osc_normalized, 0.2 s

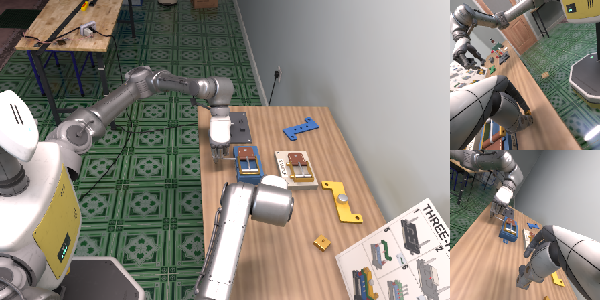R 652 35 136, 5 16 -98, 29 94 17, 8, tips 17 33 123, 18 68 124, 7 47 80, -11 43 71. L 532 299 46, 5 -2 -100, -5 100 -2, 1, tips 16 -37 134, 17 -61 135, 7 -48 68, -11 -47 60. Base. Camera 473 -526 870, 8 72 -69, 100 -4 7

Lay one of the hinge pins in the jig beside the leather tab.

[0.000, 0.000, 0.000, 0.000, 0.000, 0.000, 0.84, 0.000, 0.000, 0.000, 0.000, 0.000, 0.000, 0.000, 0.000, 0.000, 0.000, 0.000, 0.000, 0.021, 0.001, -0.002, 0.000, 0.000, 0.000, 0.99, 0.000, 0.000, 0.000, 0.000, 0.000, 0.000, 0.000, 0.000, 0.000, 0.000, 0.000, 0.000, 0.000, 0.000, 0.000]
